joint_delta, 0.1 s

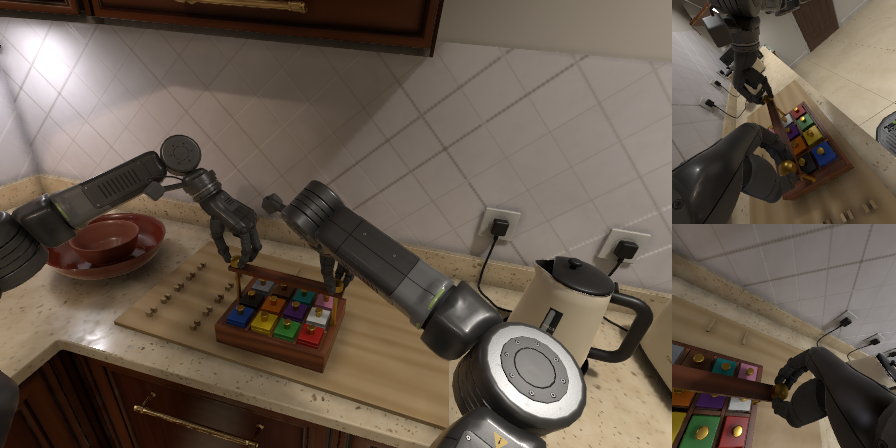R joints 110 28 -85 91 69 -97 79, 555 -117 169, -1 0 -100, 94 -34 -1, 16, tips 14 31 124, 24 62 126, 6 63 125, -10 43 56, -22 42 51. L joints 102 27 -76 62 118 -85 -48, 554 98 169, 0 -1 -100, -3 100 -1, 16, tips 16 -32 124, 23 -62 125, 6 -63 125, -11 -42 56, -22 -42 51. Torso joints 275. Base. Camera 46 -227 588, 85 20 -49, 28 -96 8

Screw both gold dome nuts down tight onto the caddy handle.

R496505501506500510486485t502508498i499496499m500497498r500499500l500500500 L507502481506503515515485t498490498i499504499m500504499r500500500l500500500 T503 B500500500
